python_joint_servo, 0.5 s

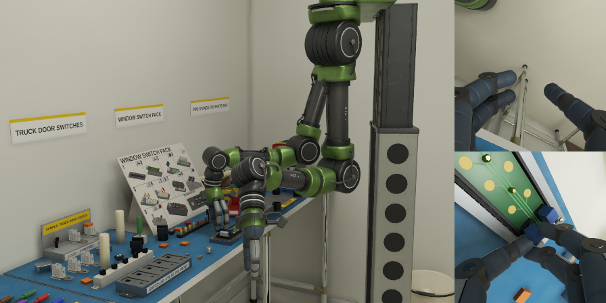R joints -32 11 85 -6 -90 -95, 438 84 31, -29 47 -83, -55 63 55, 0, tips 0 -5 142, 12 16 147, -12 -2 142. L joints 48 -11 115 -32 -80 -127, 271 521 73, 0 0 -100, -22 98 0, 29, tips 0 24 145, 12 -23 146, -12 -23 146. Torso joints 668. Base. Camera 124 1670 545, 17 -97 -16, -98 -17 -1
right.servo_j([-0.566, 0.192, 1.475, -0.109, -1.578, -1.665])
right.gripper.move(0.000)
right.move_thumb(0.000, -0.005, 0.142)
right.move_index(0.012, 0.016, 0.147)
right.move_middle(-0.012, -0.002, 0.142)
left.servo_j([0.844, -0.186, 2.013, -0.557, -1.403, -2.215])
left.gripper.move(0.029)
left.move_thumb(0.000, 0.024, 0.145)
left.move_index(0.012, -0.023, 0.146)
left.move_middle(-0.012, -0.023, 0.146)
torso.move(0.668)
base.move(0.000, 0.000, 0.000)

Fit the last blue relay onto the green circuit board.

right.servo_j([-0.572, 0.191, 1.485, -0.119, -1.589, -1.662])
right.move_thumb(0.000, 0.016, 0.129)
right.move_index(0.012, -0.013, 0.135)
right.move_middle(-0.012, -0.013, 0.135)
left.servo_j([0.844, -0.186, 2.015, -0.556, -1.404, -2.217])
